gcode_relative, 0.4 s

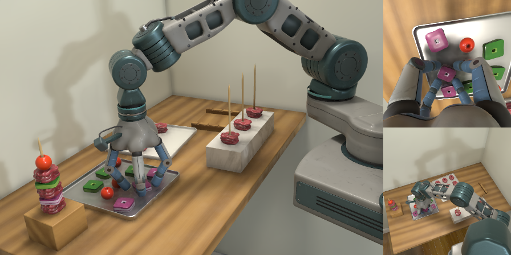R 432 368 24, 0 0 -100, 82 -57 0, 45, tips 0 -32 158, 32 0 157, 0 32 158, -32 0 157. Base. Camera -252 828 507, 68 -62 -40, -69 -72 -5

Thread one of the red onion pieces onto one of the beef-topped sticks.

G91 G1 X0.0 Y0.0 Z0.0 A0.0 B0.0 C0.0 S22.3
M100 (thumb) 0.0 3.0 0.0
M100 (index) -6.3 0.0 0.0
M100 (middle) 0.0 -1.7 -0.7
M100 (ring) 3.5 0.0 -0.3
